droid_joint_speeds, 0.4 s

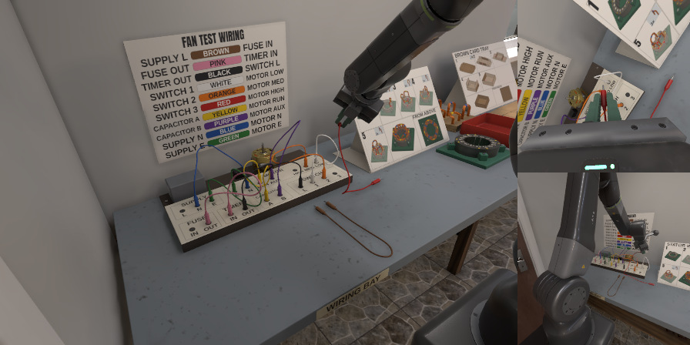R joints 7 30 99 -9 10 -119, 623 -135 1033, 66 -10 -75, -67 -54 -51, 11. Torso joints 480. Base. Camera 30 431 1335, 78 -38 -49, -48 -88 -9

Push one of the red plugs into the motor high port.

[0.00, 0.14, -0.44, 0.77, 0.57, 0.54, 1.00, 0.000, 0.000, 0.000, 0.000]
